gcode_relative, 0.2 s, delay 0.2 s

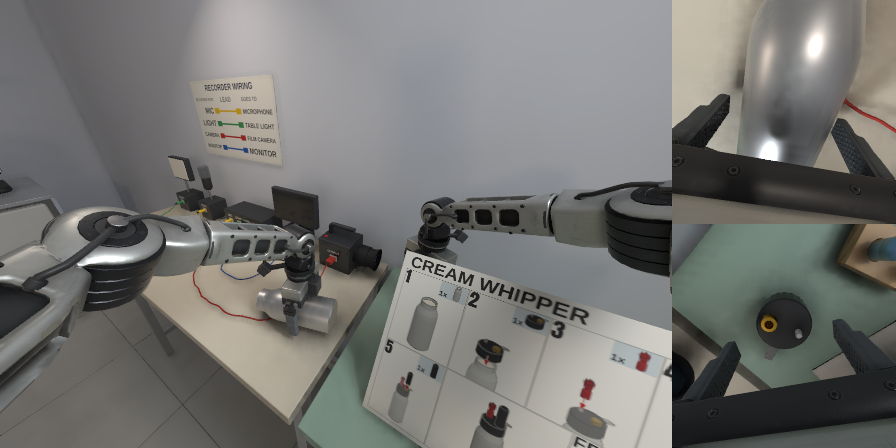R 549 -293 78, 0 0 -100, -91 -42 0, 100. L 539 21 33, 0 0 -100, 92 -39 0, 110. Base. Camera 131 -11 498, 88 -11 -47, -12 -99 0

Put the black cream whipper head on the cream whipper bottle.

T2 G91 G1 X0.4 Y0.2 Z-1.6 A0.0 B0.1 C0.0 S70.0
